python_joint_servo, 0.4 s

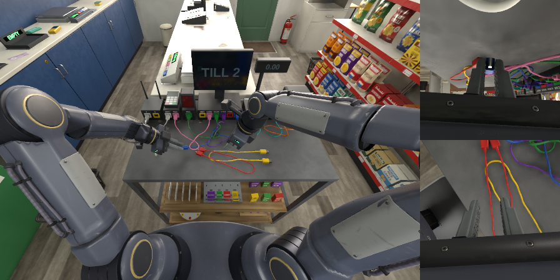R joints -27 12 -6 111 -5 49 -41, 405 -72 1031, 15 31 -94, 89 -45 0, 27. L joints 4 32 -9 106 43 49 47, 470 132 923, 12 -71 -69, 99 5 12, 12. Torso joints 500. Base. Head 0 52. Camera 48 0 1507, 62 0 -79, 0 -100 0
right.servo_j([-0.465, 0.215, -0.101, 1.940, -0.089, 0.857, -0.709])
right.gripper.move(0.027)
left.servo_j([0.075, 0.560, -0.150, 1.846, 0.748, 0.858, 0.812])
left.gripper.move(0.012)
torso.move(0.500)
base.move(0.000, 0.000, 0.000)
head.move(-0.002, 0.902)

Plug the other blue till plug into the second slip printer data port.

right.servo_j([-0.476, 0.226, -0.097, 1.928, -0.092, 0.859, -0.693])
left.servo_j([0.299, 0.403, 0.079, 2.065, 1.036, 0.735, 0.009])
left.gripper.move(0.000)
head.move(-0.003, 0.899)
